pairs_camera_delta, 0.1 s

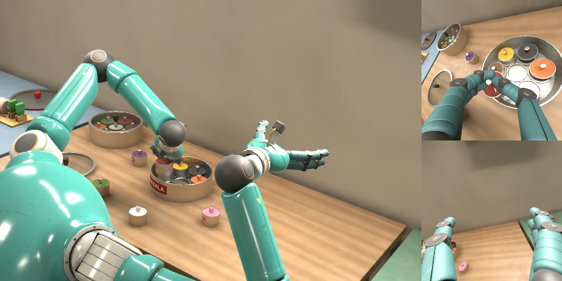R 174 2 1279, 56 -26 79, 78 48 -40, 126, tips 0 -75 146, 12 74 147, -12 74 147. L -132 46 1793, -13 27 95, 82 57 -5, 0, tips 0 8 145, 12 -2 144, -12 -14 147. Base. Camera 935, 6 -90 -42

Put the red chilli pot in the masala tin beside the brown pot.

R: position x=+0 y=+0 z=+0 | L: position x=+1 y=+2 z=+1 grip=+1 thumb thumb_x=+0 thumb_y=-8 thumb_z=-3 index index_x=+0 index_y=+2 index_z=-1 middle middle_x=+0 middle_y=+11 middle_z=-5 | base forward=+0 left=+0 turn_left=+0.0
